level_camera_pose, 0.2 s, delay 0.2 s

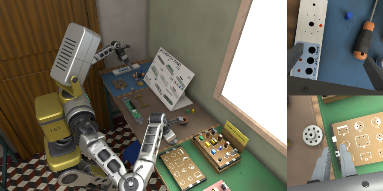R 142 798 612, 39 90 19, 44 0 -90, 17. L -121 854 1417, 43 90 8, 44 -13 -89, 110. Base. Camera 932, 0 64 77, 100 0 0
R536700403539590519544500410017 L470714604543590508544487411110 B500500500

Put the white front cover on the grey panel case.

L464713613534593517549498413110
